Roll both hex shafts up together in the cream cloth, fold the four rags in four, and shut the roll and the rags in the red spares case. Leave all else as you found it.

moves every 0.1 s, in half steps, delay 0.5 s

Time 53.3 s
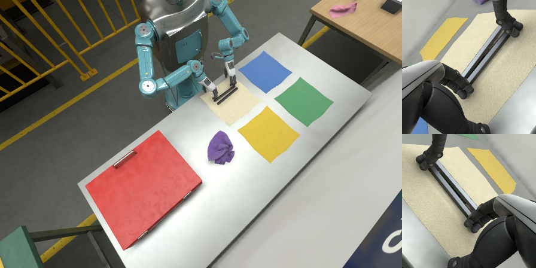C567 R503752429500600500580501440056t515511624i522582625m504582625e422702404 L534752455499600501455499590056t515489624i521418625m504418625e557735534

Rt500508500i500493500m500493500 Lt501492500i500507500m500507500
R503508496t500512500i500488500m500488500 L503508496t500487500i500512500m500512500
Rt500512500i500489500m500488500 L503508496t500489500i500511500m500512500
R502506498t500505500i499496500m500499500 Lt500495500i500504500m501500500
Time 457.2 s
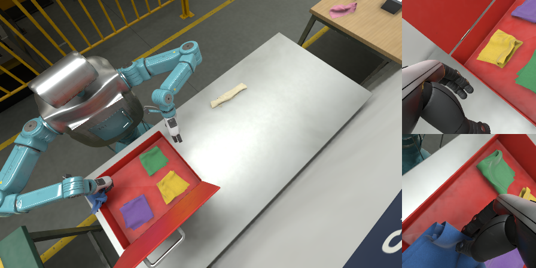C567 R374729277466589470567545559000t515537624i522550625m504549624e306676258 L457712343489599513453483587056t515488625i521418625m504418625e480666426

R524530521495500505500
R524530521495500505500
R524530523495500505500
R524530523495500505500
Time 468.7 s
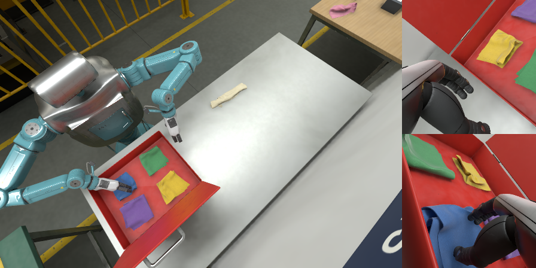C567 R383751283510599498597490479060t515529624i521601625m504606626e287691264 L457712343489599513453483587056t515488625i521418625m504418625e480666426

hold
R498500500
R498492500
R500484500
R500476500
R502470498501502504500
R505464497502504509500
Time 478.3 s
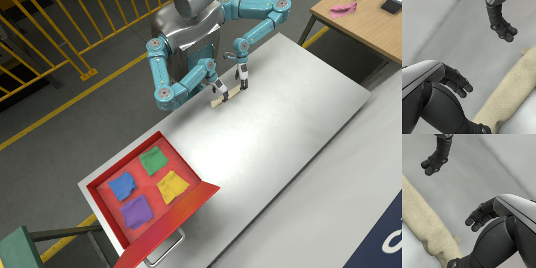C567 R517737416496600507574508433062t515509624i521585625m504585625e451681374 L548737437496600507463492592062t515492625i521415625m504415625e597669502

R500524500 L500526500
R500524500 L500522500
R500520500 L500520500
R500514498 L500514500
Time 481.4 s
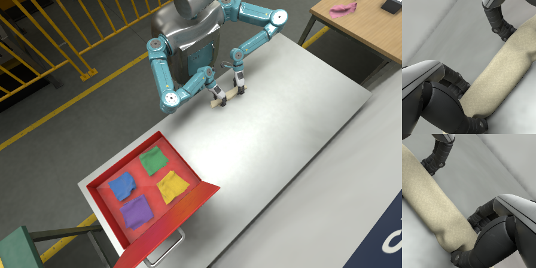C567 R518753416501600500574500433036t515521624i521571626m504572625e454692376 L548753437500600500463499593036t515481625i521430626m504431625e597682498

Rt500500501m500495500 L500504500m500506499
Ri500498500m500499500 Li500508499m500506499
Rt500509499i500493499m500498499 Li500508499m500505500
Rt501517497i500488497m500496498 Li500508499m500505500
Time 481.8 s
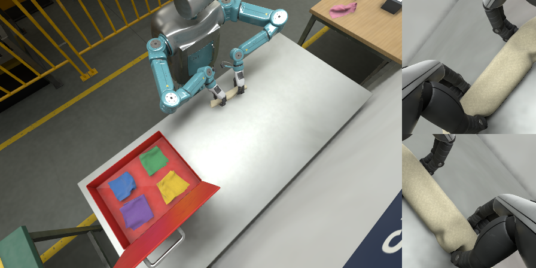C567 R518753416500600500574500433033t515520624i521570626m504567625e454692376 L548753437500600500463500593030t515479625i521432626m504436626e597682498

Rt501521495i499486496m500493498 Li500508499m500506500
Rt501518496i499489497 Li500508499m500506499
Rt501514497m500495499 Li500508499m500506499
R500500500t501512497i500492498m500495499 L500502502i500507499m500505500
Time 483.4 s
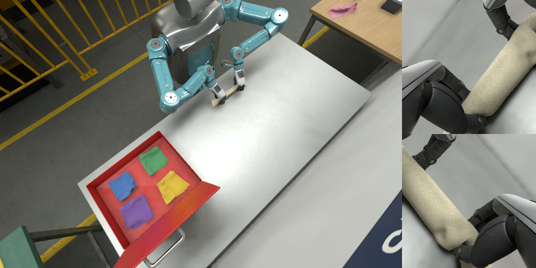C567 R518750416500600501574501433014t516530624i522560625m505558625e454690376 L548750437500600501463499593013t516477625i518447626m503451626e597680499

hold
Lt500475493i503517493
Lm500510495
Lt500474493
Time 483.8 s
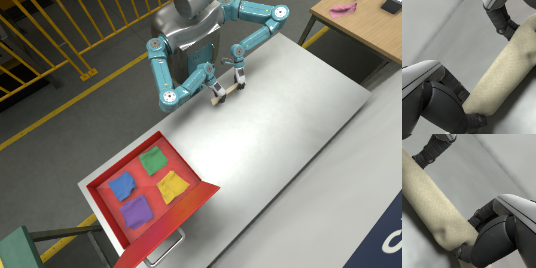C567 R518745416500600501574501433014t516530624i521560625m504558626e454687375 L547745437500600500463499593013t517477625i516448626m503451626e597675499

hold
hold
R500498500
Re500492500
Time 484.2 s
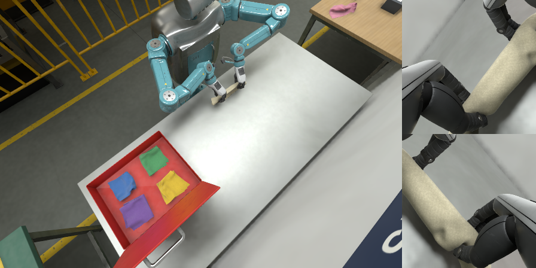C567 R518744416500600501574501433014t516530624i521560625m504558626e454686375 L548744437500600501463499593012t517476625i517448626m505450627e597675499

hold
Ri500488496
hold
hold
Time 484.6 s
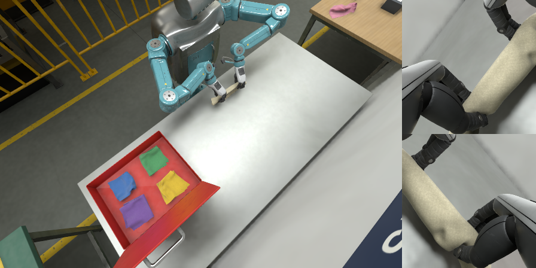C567 R518744416500600501574501433014t516530624i521560625m504558626e454686375 L548744437500600501462499593012t518476625i519448626m503451627e597675499

Ri499488496m500492497
hold
Rt501518495
Ri499488496
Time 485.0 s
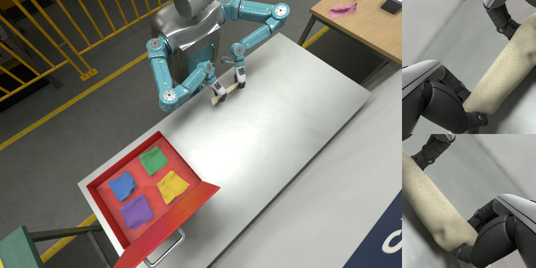C567 R518744416500600501574501433014t516529624i521560625m504557626e454686375 L548744437500600501462499593012t518476625i519448626m503451627e597675499

Rt501519494
Ri499487496m500492497
Rt501520494 Lt499479494i501514494m501506496
Lt498485496i501511496m501504497
Rt501521494i499487495m501491496 Lt498488497i501509497m501503498
hold
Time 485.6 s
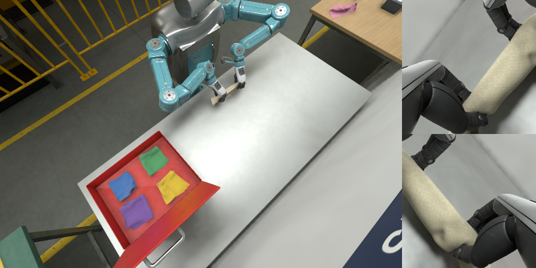C567 R518744416500600501574501433014t516529624i521559625m504557626e454686375 L548744437500600501462499593009t518475625i519449626m503453626e597675499

Lt498487497
Lt498485497i499511496
Ri500487495 Lt498484497m500504498
Lt498483496i498512496
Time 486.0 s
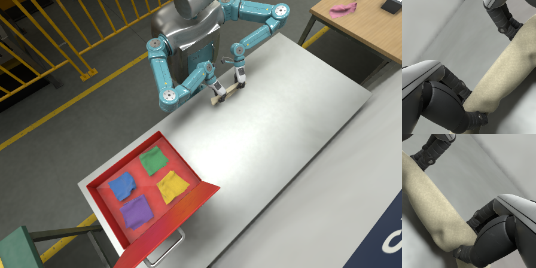C567 R518744416500600501574501433014t516528625i521559626m503556626e454686375 L548744437500600501462499593010t518475625i521448626m504453626e597675499

Lt498481495i498512495
Rt500522493 L500498500500502500500t498480495i498513495m501504498
Lt499479495
Lt499479494i497514494m501505497
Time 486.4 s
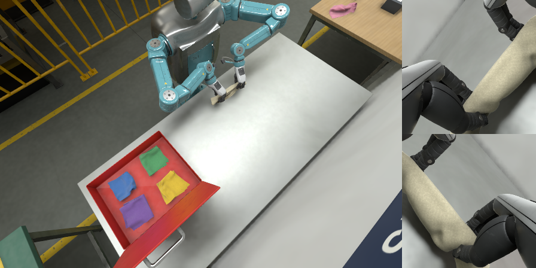C567 R518744416500600501574501433014t517528625i521558625m504556626e454686375 L548744437500600501462499593010t518476625i522449626m504453626e597675499

Lt499477494i497515494
Lt499476493
Lt499476493i497516493m501505497
hold
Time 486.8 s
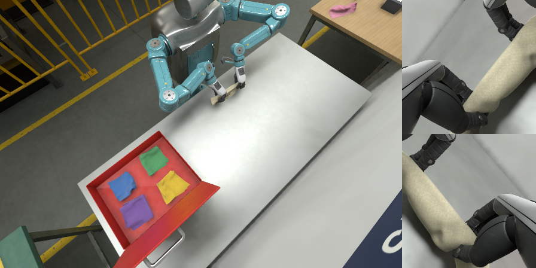C567 R518744416500600501574501433014t517528625i522558625m504555626e454686375 L548744437500600501463499593009t518475626i523449626m504454625e597675500

hold
Lt499476493
hold
hold
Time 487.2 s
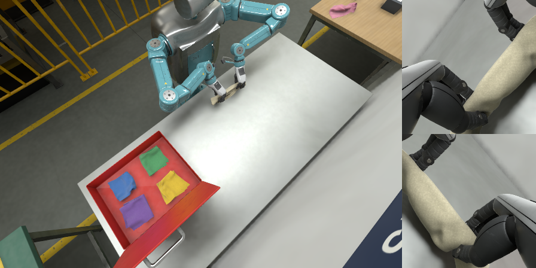C567 R518744416500600501574501433014t517528625i522558625m504555626e454686375 L548744437500600501463499593007t519475625i526450626m504456624e597675500

hold
hold
hold
hold
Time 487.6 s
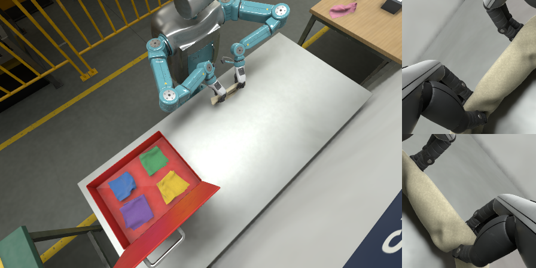C567 R518744416500600501574501433014t517528625i522558625m504555626e454686375 L548744437500600501463499593006t518473625i522450626m505456624e597675500

hold
R500488498500498500500 L500490500
R503478496 L500478500500498500500
R503468495500496500500 L502468498
R505462493 L503464496500498500500
R508458489500496500500 L503462495500498500500
R509458487 L505462493500498500500
R509460485500496500500 L506462491500498500500
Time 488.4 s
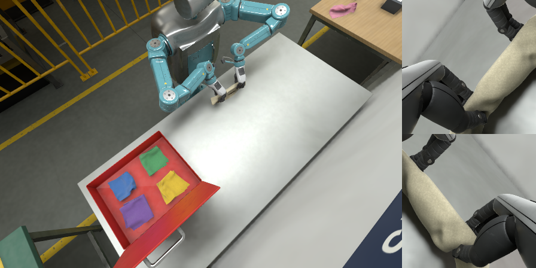C567 R518743416500600501574501433014t517528625i522558625m504555626e454685375 L548743437500600501463499593006t518473625i522450626m505455624e597675500

R509464484e488472498 L506462489500498500500e496472501
R512464482500496500500e488472498 L507464485500498500500e494472501
R512464480500496500500e488476500 L509464485500498500500
R514464478500496500500 L511466484500498500500
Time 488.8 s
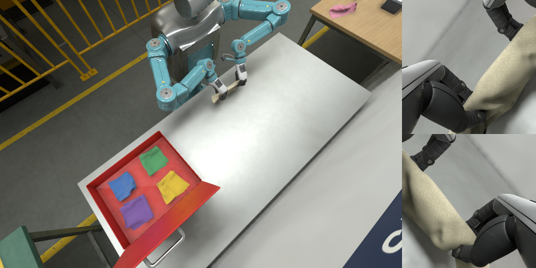C567 R519736414500600501576501435014t517528625i522558625m504555626e452681375 L548736436500600500461500592004t518472625i522450625m505456624e597670500

R515466476 L512466482500496500500
R515472474500496500500 L512470480
R518474473498494500500 L514472478500496500500
R520478471498494500500 L515474476500496500500
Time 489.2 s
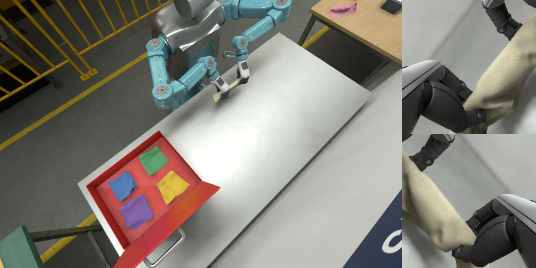C567 R521728411500600501577501437014t517528625i522558625m504555626e450675374 L550729433500600500459500591004t518472625i522450625m505456624e596665501

R520480471500496500500 L515478474500496500500
R515484476500496500500 L512484480500498498500
R509488484 L509488487
L503492495500500500500
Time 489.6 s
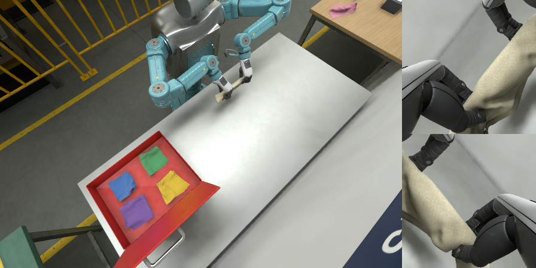C567 R524722406499600501579501439013t517528625i522558625m504555626e448672374 L552722429499600500456499590003t518472625i522450626m505456624e595662501

L500496498
R500498500
hold
hold
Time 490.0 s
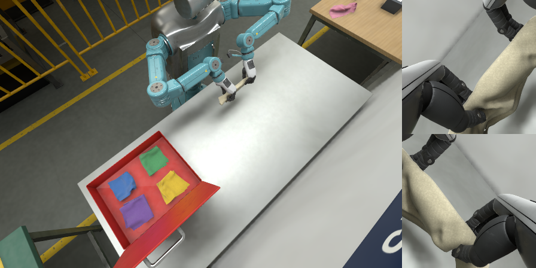C567 R528718400499600500581501442013t517528625i522558625m504555626e447671374 L555718425499600501453499588003t518471625i522450625m505457624e594660499

hold
R500490500 L500492500
R500484500 L500484500
R500478500 L500478502
R500480500 L500480502
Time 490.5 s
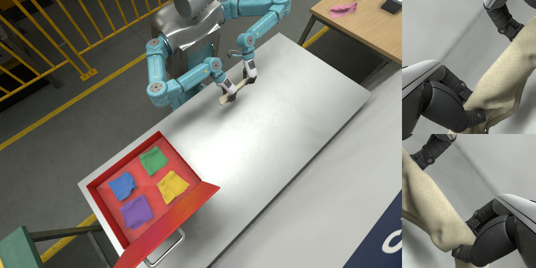C567 R529717399500600500581500442013t517528625i522558625m504555626e446671374 L556717424499600501452499588002t518471625i522450625m505457624e594660499

R500482500 L500482500
R500488500 L500488500
R500492500 L500492500
hold
hold
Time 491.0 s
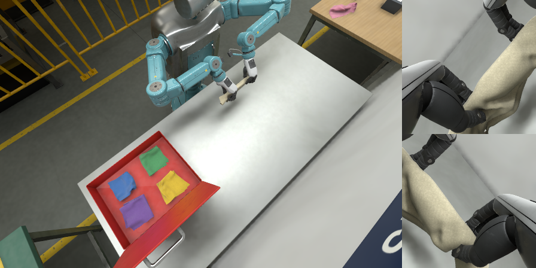C567 R529714399499600500581500442013t517528625i522558625m504555626e446670374 L556714424499600501452499588003t518471625i522450625m505457624e594659500

hold
hold
B500498500
B501494500
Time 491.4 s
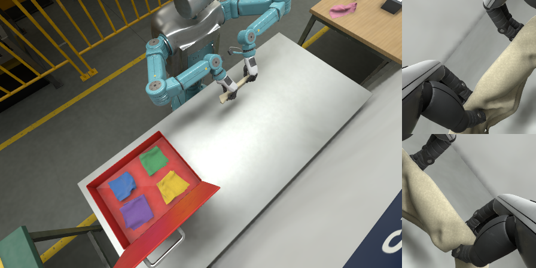C567 R529712399499600500581500442013t517528625i522558625m504555626e446668374 L556712424499600501452499588003t518471625i522450625m505457624e594657500

B501487500
B502480500
B502473500
B503466500
B504460500
B504455500
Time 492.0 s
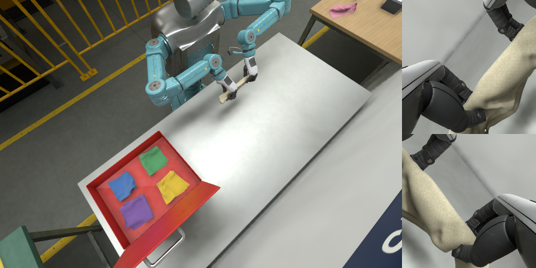C567 R528712398499600500581500442013t517528625i522558625m504555626e445668372 L555712422499600501452499588002t518471625i522450625m505457624e592657498

B504450500
B505445500
B506441500
B506438500
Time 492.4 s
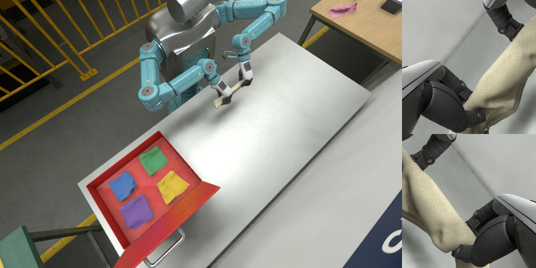C567 R520712391499600500581500442013t517528625i522558625m504555626e438668366 L547712415499600501452499588003t518471625i522450625m505457624e585657491

B506435500
B506432500
B506430500
B506428500
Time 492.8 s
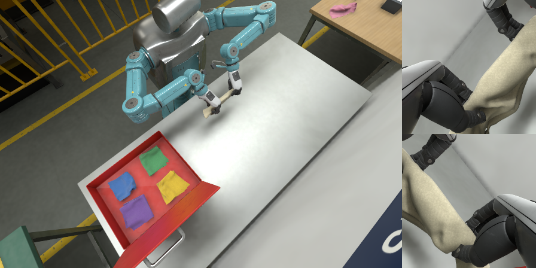C567 R505712376499600500581500442013t517528625i522558625m504555626e422668350 L532712400499600501452499588003t518471625i522450625m505457624e570657476

B507428500
B507429500
B506430500
B506431500
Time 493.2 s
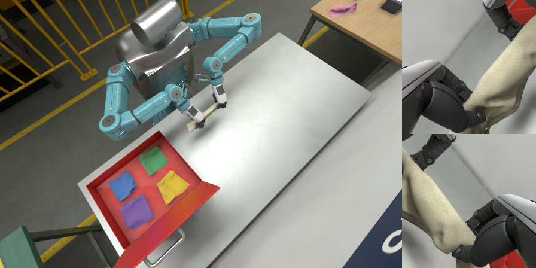C567 R484712355499600500581500442013t517528625i522558625m504555626e402668330 L512712379499600501452499588003t518471625i522450625m505457624e550657455

B506433500
B506436500
B506440501
B505444501
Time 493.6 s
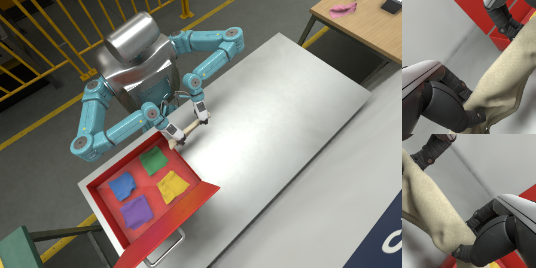C567 R462712332500600500581500442013t517528625i522558625m504555626e380668307 L489712357499600501452499588003t518471625i522450625m505457624e527657433

B504448500
B504453500
B504459500
B503465500
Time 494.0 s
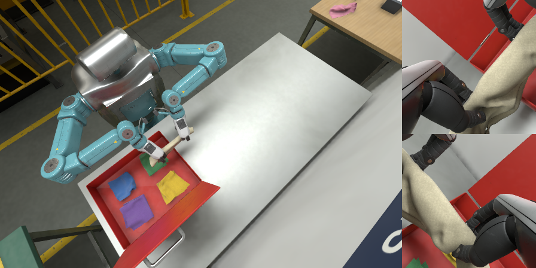C567 R441712311500600500581500442013t517528625i522558625m504555626e359668286 L468712336499600501452499588003t518471625i522450625m505457624e506657412

B503471500
B502477500
B501484500
B501491500
